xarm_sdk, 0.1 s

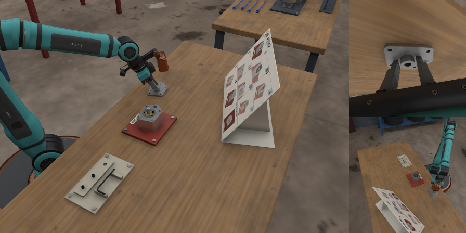R 348 425 25, 34 36 -87, -72 69 0, 33. Camera 1056 -419 815, -44 61 -66, 81 59 1
arm.set_servo_cartesian([348.1, 425.5, 24.9, 179.7, 29.6, -133.8])
arm.set_gripper_position(258)

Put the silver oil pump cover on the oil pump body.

arm.set_gripper_position(3)
